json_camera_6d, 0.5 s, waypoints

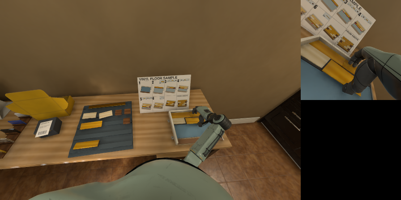R 359 134 877, -2 51 86, -8 -86 50, 72, tips 16 6 148, 31 97 150, 8 97 150, -13 48 79. Base. Head 23 49. Camera 1655, 0 -66 -75
{"arm": {"position": [0.359, 0.134, 0.877], "rotation": [-0.996, 0.064, -0.057, -0.083, -0.860, 0.504], "gripper": 0.072, "thumb": [0.016, 0.006, 0.148], "index": [0.031, 0.097, 0.150], "middle": [0.008, 0.097, 0.150], "ring": [-0.013, 0.048, 0.079]}, "base": [0.000, 0.000, 0.000], "head": [0.398, 0.848]}

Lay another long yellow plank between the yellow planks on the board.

{"arm": {"position": [0.356, 0.134, 0.881], "rotation": [-0.996, 0.062, -0.058, -0.082, -0.863, 0.498], "gripper": 0.054, "thumb": [0.026, 0.032, 0.148], "index": [0.031, 0.097, 0.150], "middle": [0.008, 0.097, 0.150], "ring": [-0.013, 0.049, 0.079]}, "base": [0.000, 0.000, 0.000], "head": [0.397, 0.848]}
